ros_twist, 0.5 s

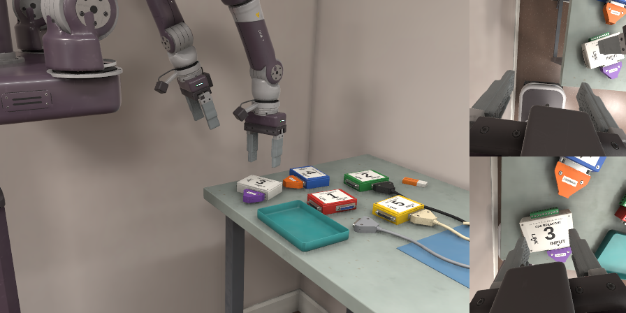R 507 -114 86, 0 0 -100, 40 -92 0, 60. L 416 33 170, 33 -3 -94, -8 -100 0, 94. Camera -143 -1059 471, 49 82 -31, 86 -51 1

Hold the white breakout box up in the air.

right_twist: {linear: {x: 0.004, y: 0.009, z: -0.009}, angular: {x: -0.01, y: 0.01, z: 0.02}}
right_gripper: {position: 0.060}
left_twist: {linear: {x: 0.000, y: 0.000, z: -0.005}, angular: {x: 0.00, y: -0.02, z: 0.00}}
left_gripper: {position: 0.094}
